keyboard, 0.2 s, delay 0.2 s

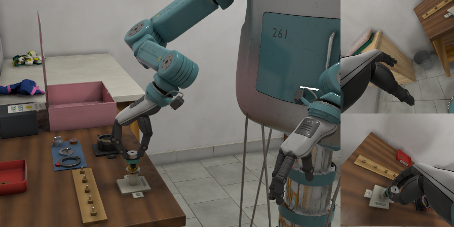R -88 412 912, 0 100 0, -100 0 5, 19, tips 14 30 124, 24 62 125, 6 65 125. L 241 407 742, 0 100 0, 75 0 66, 96, tips 15 12 123, 21 -106 124, 4 -106 125. Camera 1306, 0 33 94, 100 0 0

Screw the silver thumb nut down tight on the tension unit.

R> z6 thumb 0 -3 0 index 0 2 0 middle 0 3 0
